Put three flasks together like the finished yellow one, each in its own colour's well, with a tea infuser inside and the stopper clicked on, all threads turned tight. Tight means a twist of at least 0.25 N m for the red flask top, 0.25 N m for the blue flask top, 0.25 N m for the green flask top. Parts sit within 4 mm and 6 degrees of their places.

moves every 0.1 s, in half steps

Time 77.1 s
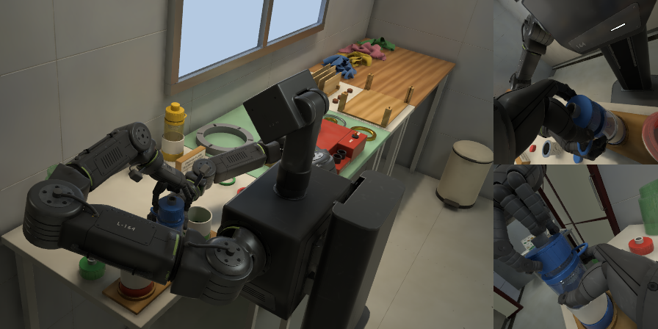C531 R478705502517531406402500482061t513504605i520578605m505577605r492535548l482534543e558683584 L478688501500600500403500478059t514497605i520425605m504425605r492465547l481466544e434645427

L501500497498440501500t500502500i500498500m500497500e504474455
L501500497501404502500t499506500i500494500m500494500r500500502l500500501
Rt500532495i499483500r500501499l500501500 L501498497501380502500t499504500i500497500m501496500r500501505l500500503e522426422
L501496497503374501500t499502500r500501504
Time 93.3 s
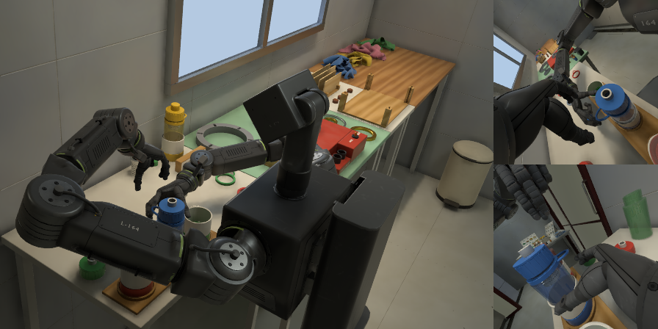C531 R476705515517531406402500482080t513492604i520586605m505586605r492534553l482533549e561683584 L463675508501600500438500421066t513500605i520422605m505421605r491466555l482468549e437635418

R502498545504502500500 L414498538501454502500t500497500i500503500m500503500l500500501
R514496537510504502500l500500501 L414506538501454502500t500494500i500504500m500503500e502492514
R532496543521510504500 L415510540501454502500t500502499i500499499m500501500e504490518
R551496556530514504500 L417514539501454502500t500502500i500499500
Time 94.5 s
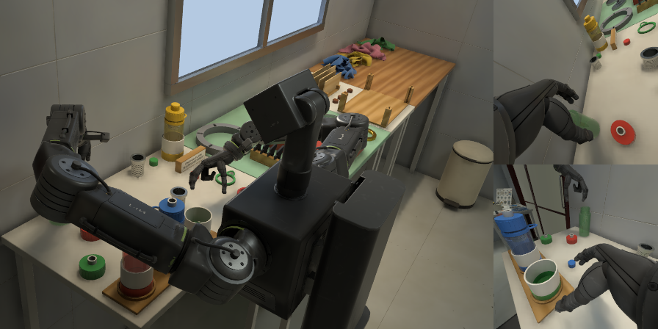C531 R501705551495577437400500508077t513495604i520584605m505585605r492534555l482533550e598663579 L417683529501600500517500401060t513497605i520425605m505424605r491466555l482468550e438634433

R564498575540518496500 L414524538501454502500
R565500572541518495500e563474459 L414524538501454502500e515516574
R565502572541518493500e557478457 L428520534501460502500
R563504573540518491500e554484459 L444514527500470504500
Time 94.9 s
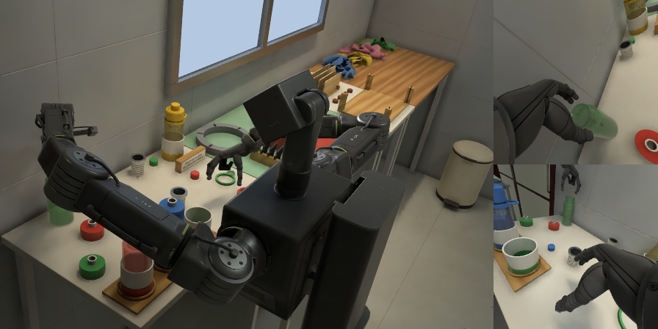C531 R512706565492590458402500519077t513495604i520584605m505584605r492534555l482533550e611657571 L403687536501600500542499409060t513497605i520425605m505424605r491466555l482468550e440637444

R563510573540518491500e546482460 L467508515500482504500
R562516571539516489500e538478463 L485504505
R562526571539516489500 L497502499501496502500
R562536571540518487500
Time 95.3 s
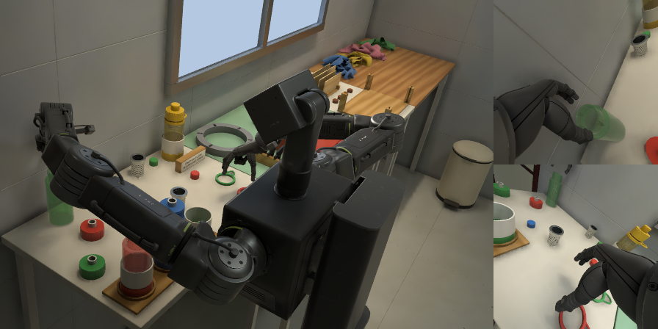C531 R522709579494598481404500529077t513495604i520584605m505584605r492534555l482533550e618654564 L400688537500600500547500412060t513497605i520425605m505424605r491466555l482468550e441638448

R556556567536516488500 L501500497
R549572557532514488500
R535574539522510490500
R520562520513506494500
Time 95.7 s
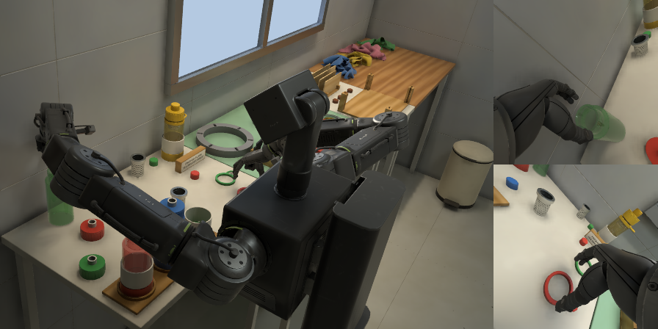C531 R531721589499600498407500537077t513495604i520584605m505584605r492534555l482533550e620651562 L400688537500600500547500412060t513497605i520425605m505424605r491466555l482468550e441638449

R508540508
hold
R501504497
hold
hold
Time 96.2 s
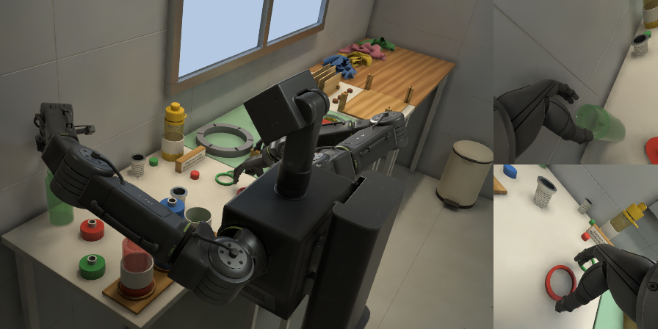C531 R531725590500600500407500537077t513495604i520584605m505584605r492534555l482533550e619651563 L400688537500600500547500412060t513497605i520425605m505424605r491466555l482468550e441638448

R498516496 L501498497
R498532495
R499540494
R501534497
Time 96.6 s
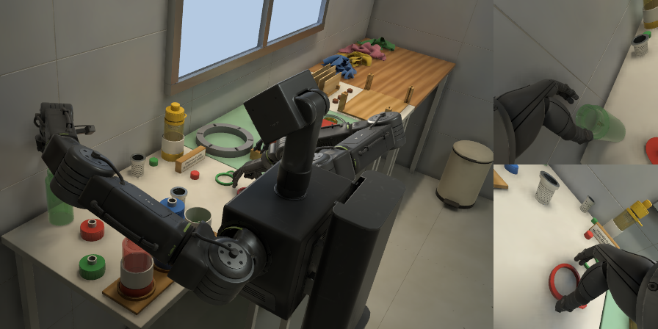C531 R531730590500600500407500537077t513495604i520584605m505584605r492534555l482533550e618653565 L400688537500600500547500412060t513497605i520425605m505424605r491466555l482468550e441638449

R501522497
R501510497t500504500i500497500m500497500
Rt500510500i500491500m500492500
R501502497t500513500i500488500m500488500
